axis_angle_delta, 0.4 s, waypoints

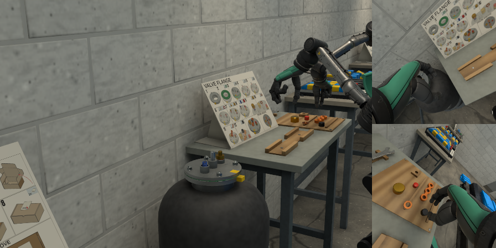R 479 -123 109, 0 1 -100, 22 -98 -1, 24, tips 15 27 124, 24 66 125, 6 66 126, -10 40 66, -21 39 59. L 339 397 232, 0 -1 -100, -99 -17 0, 44, tips 15 -17 125, 24 -76 125, 6 -77 125, -10 -40 66, -22 -39 60. Base. Camera -478 1763 567, 67 -69 -26, -72 -69 -3

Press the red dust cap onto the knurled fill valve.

right position: 0.0 0.2 0.0; rotation: -0.98 0.17 -0.01 0.2; thumb: 0.0 0.0 0.0; index: 0.0 0.0 0.0; middle: 0.0 0.1 -0.1; ring: 0.0 0.0 0.0; little: 0.0 -0.1 0.0
left position: 0.0 0.2 -0.1; rotation: -1.00 0.10 -0.01 0.2; gripper: 4.4; thumb: 0.0 0.0 0.0; ring: 0.0 0.0 0.0; little: 0.0 0.0 -0.1
base: -0.5 -5.4 -2.0
